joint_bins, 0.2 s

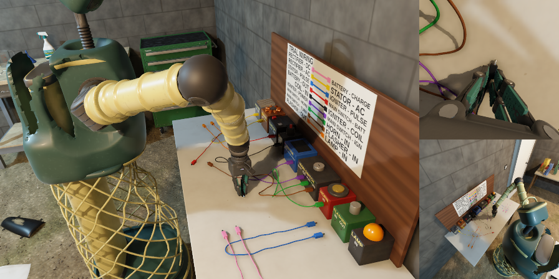R joints 122 44 24 126 -96 -42 156, 553 -276 18, 0 0 -100, -99 -11 0, 13. Torso joints 704. Base. Camera 355 -1246 850, 8 86 -51, 99 -14 -9

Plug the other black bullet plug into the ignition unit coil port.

134 129 127 130 133 126 125 0 128 128 128 128
